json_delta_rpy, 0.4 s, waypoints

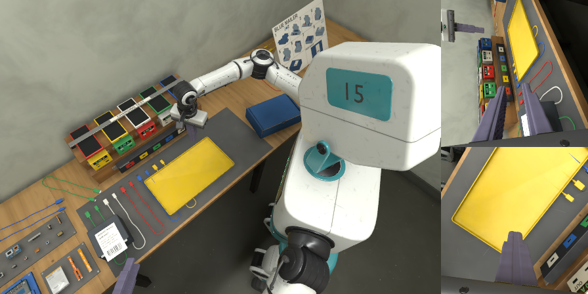R 519 -122 173, 0 0 -100, 100 0 0, 0. L 499 378 165, 26 -91 -33, -33 24 -91, 26. Base. Camera 195 375 1049, 20 -48 -85, -93 -37 -1

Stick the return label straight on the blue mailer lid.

{"right": {"position": {"x": -0.8, "y": 0.2, "z": 0.6}, "rotation": {"roll": 0.0, "pitch": -0.1, "yaw": 0.0}}, "left": {"position": {"x": -0.6, "y": -0.1, "z": 0.5}, "rotation": {"roll": 0.0, "pitch": 0.0, "yaw": -0.1}}, "base": {"forward": 71.8, "left": 3.1, "turn_left": 5.1}}
